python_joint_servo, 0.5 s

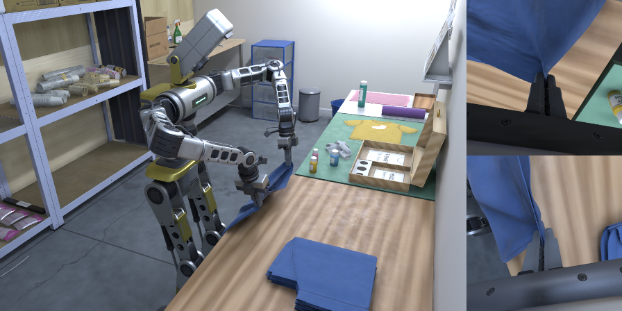R joints 100 50 -122 112 -94 49 -27, 425 -167 121, 14 24 -96, 99 -4 14, 3. L joints 100 48 -122 112 82 -54 66, 427 176 121, 15 -14 -98, 0 99 -14, 3. Torso joints 466. Base. Camera 879 -1282 893, -40 81 -44, 90 43 -3
right.servo_j([1.741, 0.866, -2.127, 1.962, -1.646, 0.850, -0.466])
right.gripper.move(0.003)
left.servo_j([1.751, 0.832, -2.125, 1.962, 1.437, -0.941, 1.158])
left.gripper.move(0.003)
torso.move(0.466)
base.move(0.000, 0.000, 0.000)

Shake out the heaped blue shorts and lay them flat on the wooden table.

right.servo_j([1.713, 0.760, -2.117, 1.738, -1.553, 0.799, -0.598])
right.gripper.move(0.000)
left.servo_j([1.729, 0.727, -2.121, 1.735, 1.526, -0.886, 1.027])
left.gripper.move(0.001)
torso.move(0.459)
